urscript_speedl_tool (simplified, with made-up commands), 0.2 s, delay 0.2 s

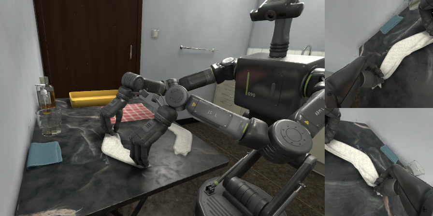R -175 337 635, -1 100 -1, -69 -1 -72, 0, tips 15 38 126, 21 52 126, 4 51 126, -12 47 122, -28 49 110. L -40 337 467, -1 100 0, 85 1 53, 0, tips 15 -38 126, 21 -53 126, 4 -51 126, -12 -47 122, -27 -49 109. Base. Camera 1103, 3 33 94, 100 -8 0

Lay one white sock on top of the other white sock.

right: speedl(in_tool([0.011, -0.046, -0.125, 0.07, 0.00, 0.06]), a=5)
right: rq_move(254)
right: set_thumb([0.000, 0.000, 0.000])
right: set_index([0.000, 0.000, 0.000])
right: set_middle([0.000, 0.000, 0.000])
right: set_ring([0.000, 0.000, 0.000])
right: set_little([0.000, 0.000, 0.000])
left: speedl(in_tool([0.001, 0.035, -0.125, -0.07, 0.00, 0.07]), a=5)
left: rq_move(255)
left: set_thumb([0.000, 0.000, 0.000])
left: set_index([0.000, 0.000, 0.000])
left: set_middle([0.000, 0.000, 0.000])
left: set_ring([0.000, 0.000, 0.000])
left: set_little([0.000, 0.000, 0.000])
set_base([0.000, 0.000, 0.00])
